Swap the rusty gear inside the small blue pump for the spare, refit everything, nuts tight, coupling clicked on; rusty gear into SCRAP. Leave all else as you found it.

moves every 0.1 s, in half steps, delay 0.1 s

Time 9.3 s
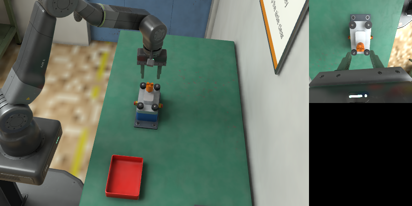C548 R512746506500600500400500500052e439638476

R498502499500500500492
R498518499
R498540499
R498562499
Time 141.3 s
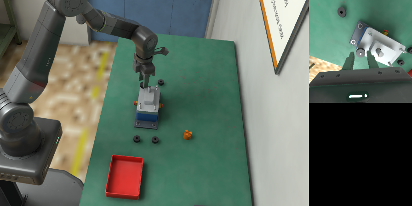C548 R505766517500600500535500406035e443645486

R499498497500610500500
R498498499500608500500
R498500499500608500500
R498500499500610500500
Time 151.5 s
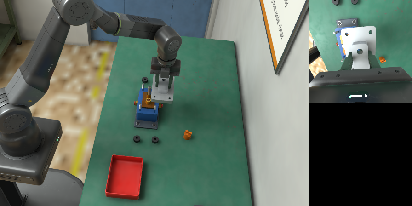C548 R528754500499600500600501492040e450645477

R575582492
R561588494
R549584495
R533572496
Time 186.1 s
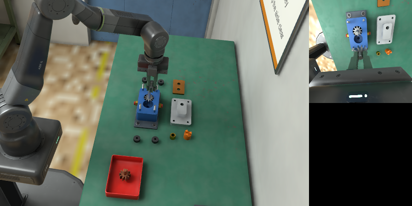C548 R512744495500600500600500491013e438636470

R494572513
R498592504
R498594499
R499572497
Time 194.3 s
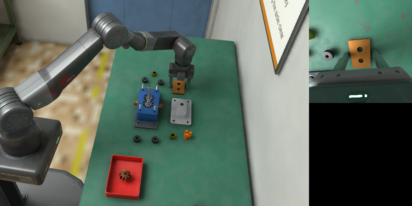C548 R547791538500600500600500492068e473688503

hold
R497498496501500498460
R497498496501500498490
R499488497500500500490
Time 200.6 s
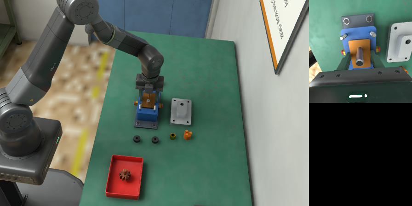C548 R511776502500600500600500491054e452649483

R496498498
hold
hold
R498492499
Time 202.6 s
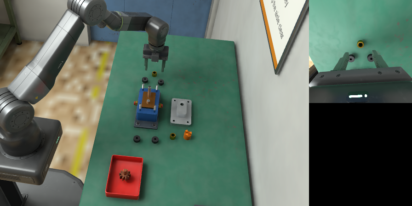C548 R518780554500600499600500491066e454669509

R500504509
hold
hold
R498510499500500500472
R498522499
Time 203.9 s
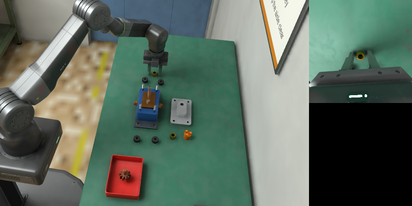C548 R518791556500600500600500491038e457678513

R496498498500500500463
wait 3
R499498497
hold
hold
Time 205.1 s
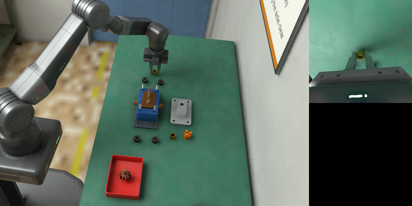C548 R519786556500600500600500491023e456676513

R489436430
R487434409
R485432399500498500500
R485432395
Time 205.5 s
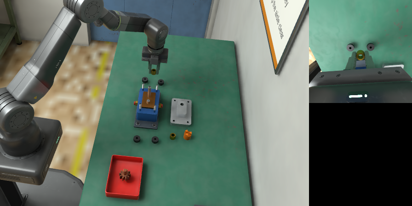C548 R516773540500600500600500491023e452662503

R485432395
R485434395
R486440404
R488448419
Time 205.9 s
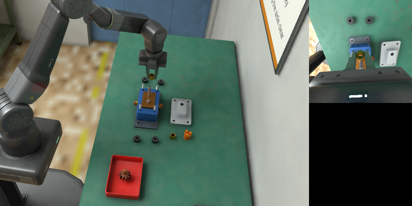C548 R513759518500600501600500492023e446647487

R490468437
R492494461
R496514480
R497526492
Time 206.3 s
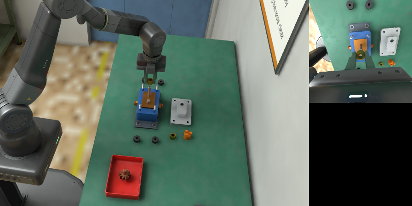C548 R512754506500600500600500492023e442641478

R499522497
R498510499
hold
hold
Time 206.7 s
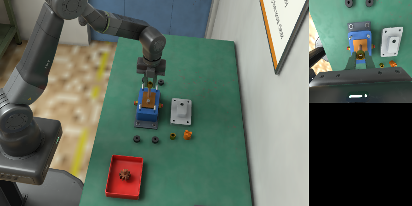C548 R512758506500600500600500492023e444642479

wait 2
R499500497
R499506497
R498510499
R498510499
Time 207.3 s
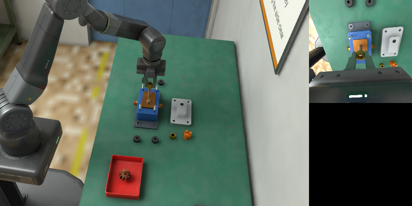C548 R512759506500600500600500492023e444642479

R498508499
R499510497
R498510499
R496510498
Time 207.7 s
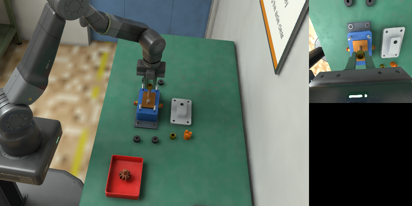C548 R512761506500600500600500492023e445643480

R496508498
R499508497
R499510497
R498510499
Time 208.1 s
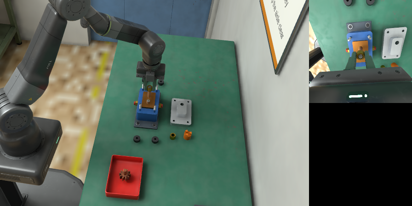C548 R512764506500600500600500492023e446644481

R498510499
R498510499
R499508497
R499508497
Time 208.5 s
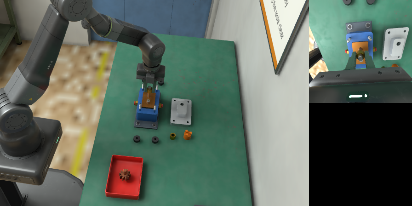C548 R512766506500600500600500492023e447645482

R496510498
R496510498
R498508499
R498508499
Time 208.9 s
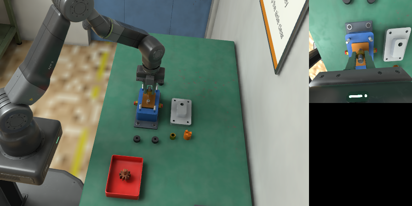C548 R512769506500600500600500492023e448646482

R498510499
R499510497
R499510497
R496510498
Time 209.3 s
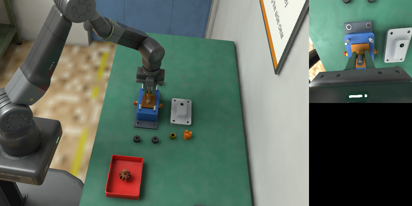C548 R512771506500600500600500492023e450647483

R496510498
R498508499
R498504499
hold
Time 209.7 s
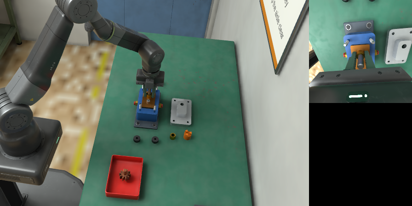C548 R512774506500600500600500492023e451649484

hold
R498502499502500501515
hold
hold
hold
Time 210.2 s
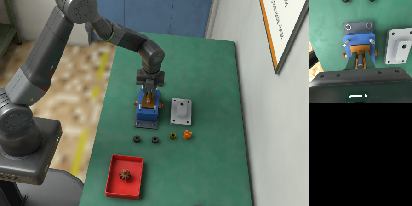C548 R512774506500600500600500492023e451649484

hold
hold
R497486496
R497468496
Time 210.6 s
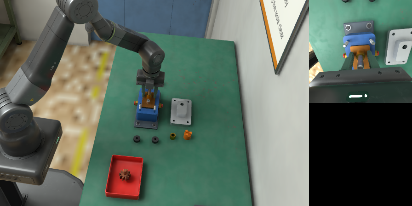C548 R512774506500600501600500492038e451649484

R497446496
R499426497
R505428489
R514452471
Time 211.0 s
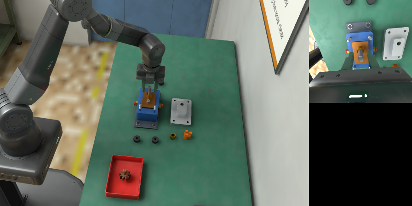C548 R512764506500600501600500492038e446644481

R530482448
R546504424
R557520410
R560528405
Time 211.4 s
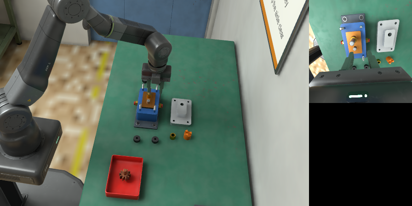C548 R518758496500600501600500492038e448643475

R555540409
R549558417
R541570429
R535570441
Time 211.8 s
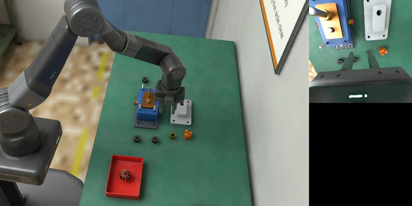C548 R531768476499600501600501492038e460650468

R525558457
R516538472
R505520485
hold
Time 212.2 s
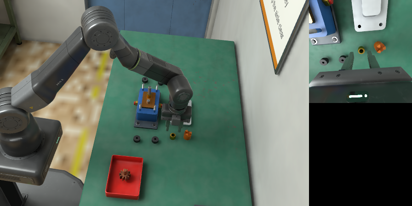C548 R537781466499600501600501492038e470658465

hold
R498498499
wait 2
R498510499
R498522499498502499500
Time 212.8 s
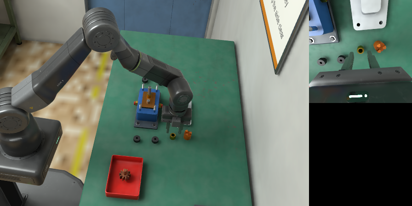C548 R537782466500600501600500492038e470658465

R500532500
R498536499
R498530499
R498518499
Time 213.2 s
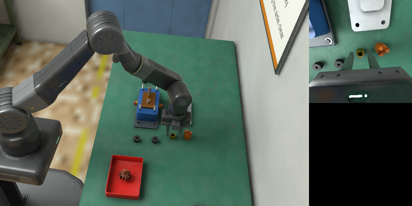C548 R537788466500600500600500491038e473662466

R498506499
hold
hold
hold
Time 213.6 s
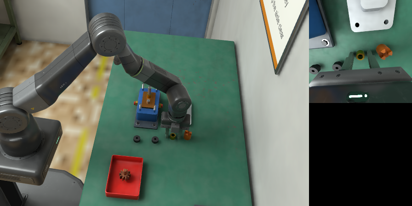C548 R537791466500600500600500491038e475664466

R498498499500500500462
hold
hold
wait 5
R498488499
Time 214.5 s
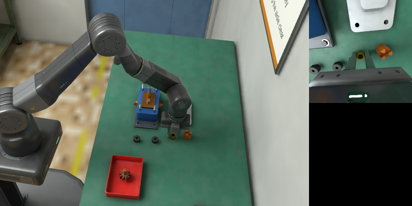C548 R537791466500600500600500491023e475664466

R498466499
R493438505
R481414517
R467406535
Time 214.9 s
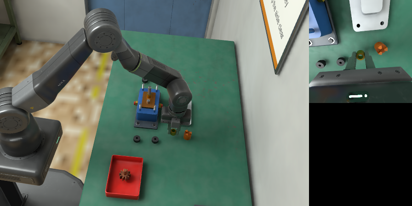C548 R537782467500600500600500491023e471659465

R455412551
R452432552
R459452542
R458466544
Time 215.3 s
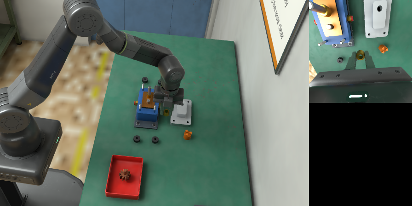C548 R528765477500600500600500491023e458648468

R445472562
R436476571
R439482570
R452504552
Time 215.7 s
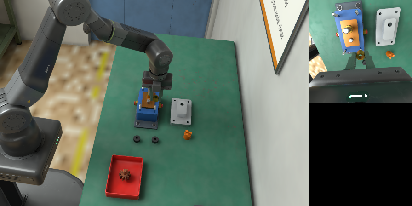C548 R516759491500600499600500491023e448642472

R472534531
R488548512
R495542502
R496526498
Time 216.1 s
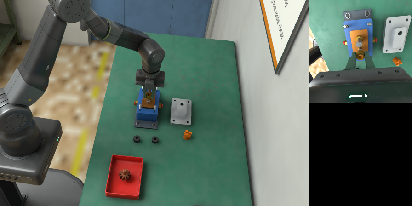C548 R511767497500600500600500491023e447643477

R498510499
hold
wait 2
R496500498
R497504496
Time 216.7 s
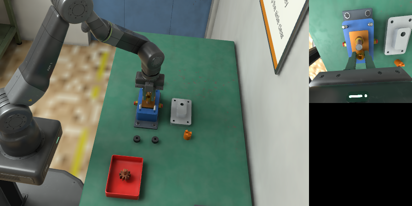C548 R511769497500600500600500491023e448645478

R497506496501498498500
R497506496
R498506499
R498508499
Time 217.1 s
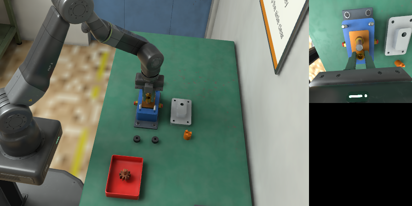C548 R511771497501600500600499492023e449645479

R498508499
R496506498
R496506498
R499506497
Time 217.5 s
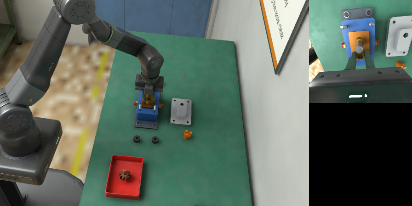C548 R511773497500600500600500492023e450646479

R499504497
R498502499
hold
hold
R498498499
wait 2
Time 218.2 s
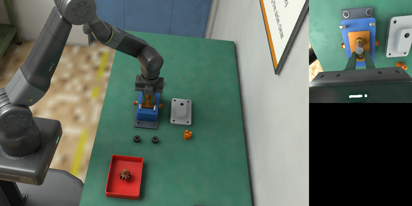C548 R511774497500600500600500492023e451646480

hold
R499498497500500500533
hold
hold
R496498498
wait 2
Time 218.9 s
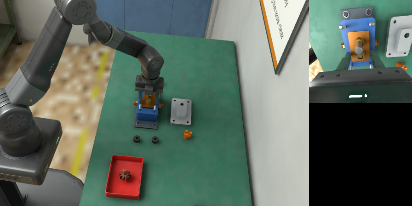C548 R511774497500600500600500492056e451647480

R498492499
R498476499
R499458497
R499436497
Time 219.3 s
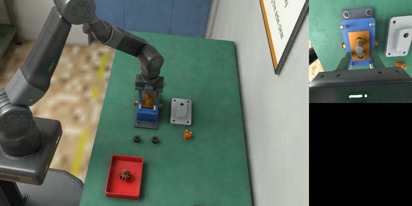C548 R511772497500600500600500492056e450646479

R510434498
R531456500
R557484501
R583506503
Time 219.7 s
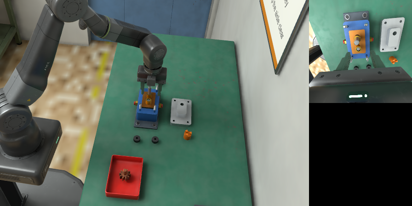C548 R514760497501600500600499492056e446642476

R598524503
R598544503
R588556503
R569560500
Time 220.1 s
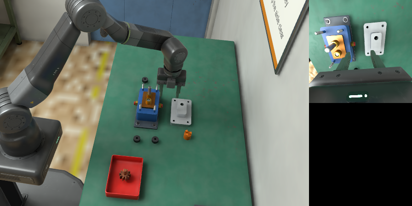C548 R535765498500600500600500492056e460654479

R549554499
R531538500
R518520500
hold
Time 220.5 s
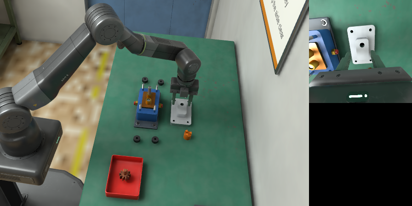C548 R547777499500600500600500492056e471666481

hold
hold
R498510499
R498522499
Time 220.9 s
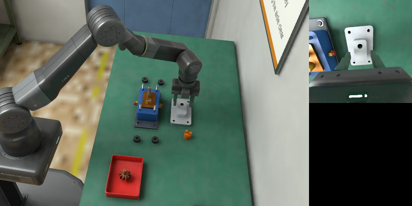C548 R548777499500600500600500492056e472667481

R498532499
R496534498
R496530498
R499518497
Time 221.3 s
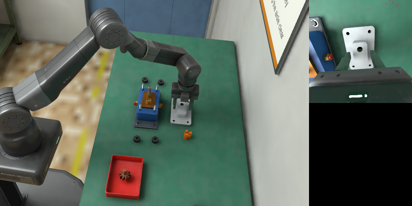C548 R548784499500600500600500492056e474670482

R499506497
hold
hold
hold
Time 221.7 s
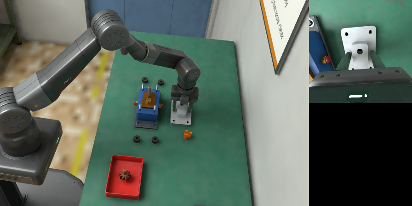C548 R548787499500600500600500492056e475672483

R498498499500502500460
R498498499500502500460
R498498499500500500460
hold
R496498498500500500460
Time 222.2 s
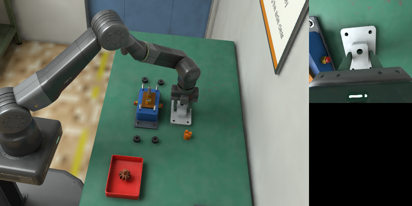C548 R548787499500600500600500491040e475672483

R496498498500500500490
R498488499500500500490
R498468499500500500490
R487436498
R467406499
